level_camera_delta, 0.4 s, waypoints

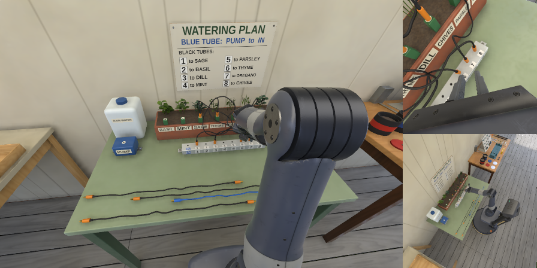R 220 509 554, 30 85 43, 82 -1 -57, 25. Base. Head -6 41. Camera 609, 0 66 75, 100 0 0

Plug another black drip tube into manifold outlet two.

R496483470457486526500 B500500500
